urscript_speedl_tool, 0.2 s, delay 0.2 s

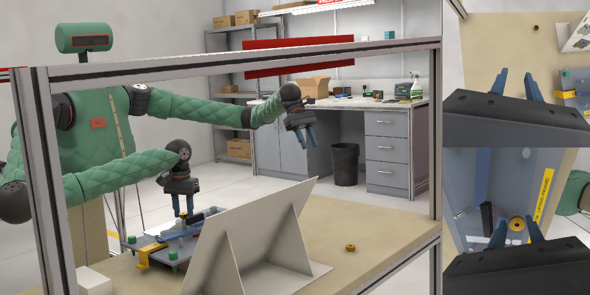R -164 505 1562, 0 100 0, -89 0 46, 40. L 291 342 1750, 24 84 -49, -90 0 -43, 36. Base. Camera 616, -1 18 98, 100 8 0

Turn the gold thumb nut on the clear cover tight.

speedl(in_tool([-0.002, 0.005, 0.003, 0.04, 0.01, -2.09]), a=5) # right
rq_move(162) # right
speedl(in_tool([-0.001, 0.001, -0.002, 0.00, 0.00, 0.00]), a=5) # left
rq_move(172) # left
set_base([0.000, 0.000, 0.00])
